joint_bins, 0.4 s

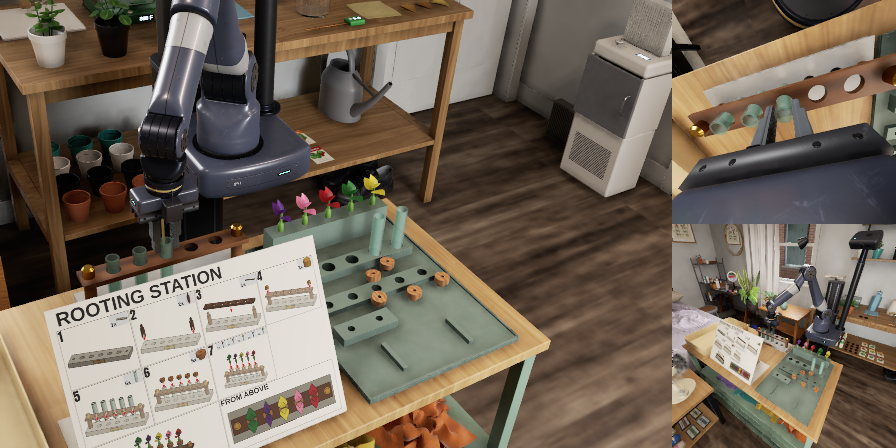R joints 39 38 87 -2 56 -39, 410 -294 120, -2 -1 -100, -1 100 -1, 24. Torso joints 477. Base. Camera 1536 -715 1019, -67 47 -58, 53 85 8

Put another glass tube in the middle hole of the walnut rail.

128 130 129 128 125 128 0 128 128 128 128
